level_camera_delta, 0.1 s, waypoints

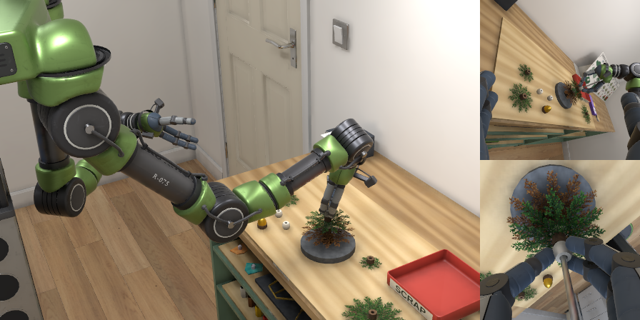R 168 880 1349, -29 96 0, -34 -10 -94, 10, tips 0 -13 145, 12 14 146, -12 13 147. L -185 783 1624, 96 22 -15, 8 -77 -63, 126, tips 0 75 145, 12 -74 147, -12 -74 147. Base. Camera 1005, -3 48 88, 100 6 0

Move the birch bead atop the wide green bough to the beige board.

R500430500500499499490t500508497i500495498m500494498 L500500500500500500500 B500500500
